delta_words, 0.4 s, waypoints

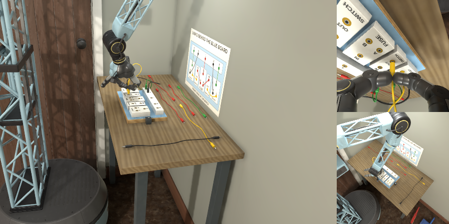R -157 533 1313, 17 89 42, -93 0 38, 0, tips 0 -13 158, 30 125 157, 0 9 160, -30 121 160. Camera 616, 4 44 90, 100 -8 0

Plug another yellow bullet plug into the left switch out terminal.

R down 12t500502498i500496504m500494496r500501499
